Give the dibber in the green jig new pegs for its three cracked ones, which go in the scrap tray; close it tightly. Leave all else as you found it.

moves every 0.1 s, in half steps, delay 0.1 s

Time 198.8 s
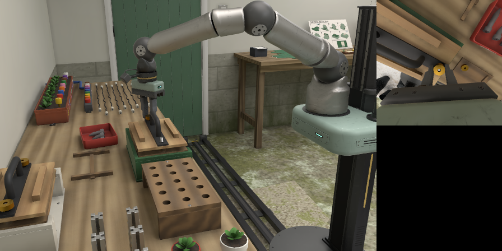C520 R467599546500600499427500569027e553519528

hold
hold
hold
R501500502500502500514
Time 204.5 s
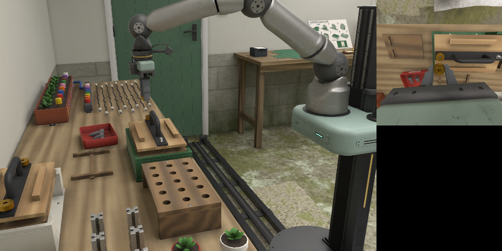C520 R466579542500600500554500416027e555505545

R527466419499394498500e521480485
R526476417499394498500e518484488
R527486416500394500500
R527496416500394500500
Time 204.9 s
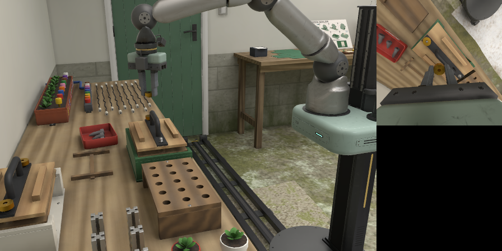C520 R471574526500600500596500472027e558502543

R527504419500394500500
R525516423500394500500
R525524426500396500500
R521532431499406498500
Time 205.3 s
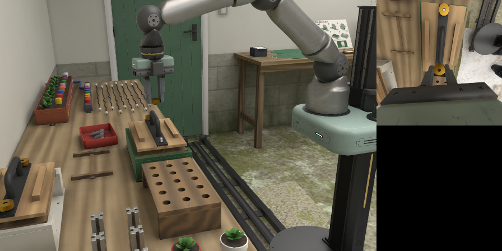C520 R477576508500600500586500551027e560501540

R519538438497422500500
R513534456498448501500
R509526472500470500500
R504514486
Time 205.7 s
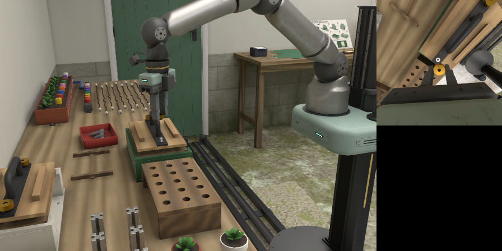C520 R481584496500600500548500588027e558505537

hold
R500498500498500501500
hold
R501500502500500500500
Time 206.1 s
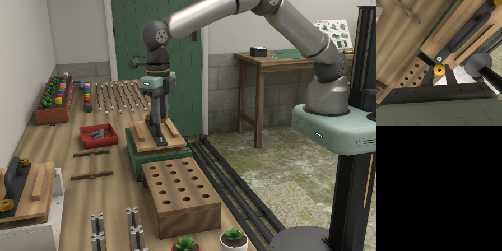C520 R481584495500600499547501588027e558505537

hold
hold
hold
R498514501
R498528501
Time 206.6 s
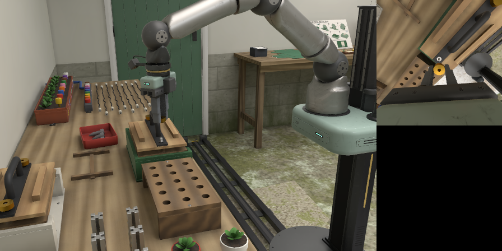C520 R481586495500600500547501588027e558505537

R498538501
R498540501
R498536501e496514488
R500530500e498510488
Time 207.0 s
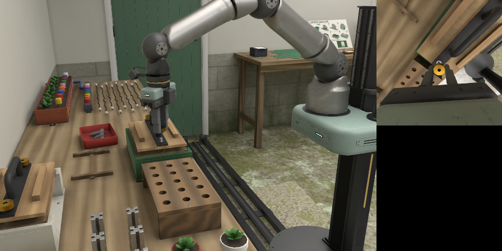C520 R480594495500600499547500588027e557508535

R502522499e496508495
R498518501
hold
R500502500
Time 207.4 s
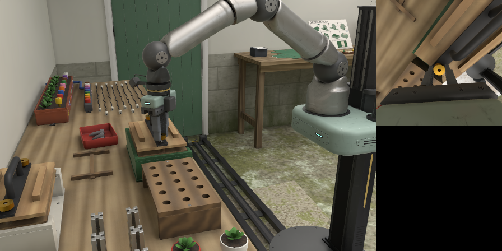C520 R480598495500600499547501588027e556509535

hold
hold
R500500500500530500500
R500500500502564499500
R500500500503588500500
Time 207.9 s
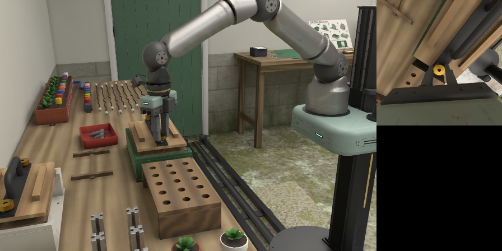C520 R480598495500600500567500574027e557509533

R500500500501604502500
R501500502500612500500
R501500502500614500500
R500500500502614499500
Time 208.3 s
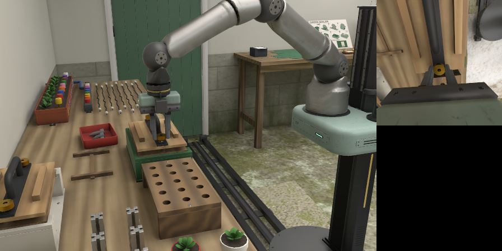C520 R480598495500600500599500512027e559509530

R500500500502614499500e512508470
R500500500500614500500
R500500500500614500500
R498500501500614500500
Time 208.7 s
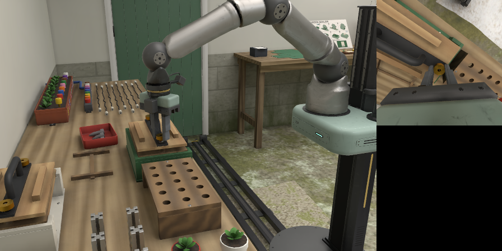C520 R480598495500600500564500423027e562511523

R498500501501614502500
R498500501501614502500e513514471
R500500500500614500500
R500500500500612500500
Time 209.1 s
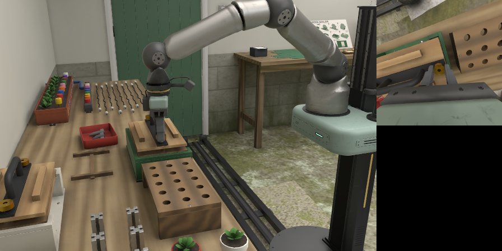C520 R480598495500600500483500402027e564514518

R498500501501612502500
R498500501500614500500
R500500503500614500500e510516474
R500500503503614500500
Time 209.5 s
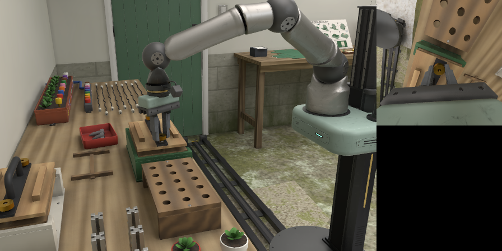C520 R480598495500600500413500450027e566516513

R500500500503614500500
R498500501500614500500
R498500501500610500500
R500500503501596502500
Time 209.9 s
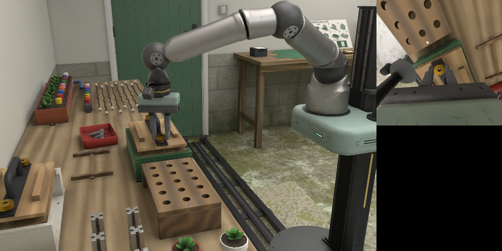C520 R480598495500600500406500533027e568520509

R501500502501576502500e507514484
R501500502500542500500
hold
hold
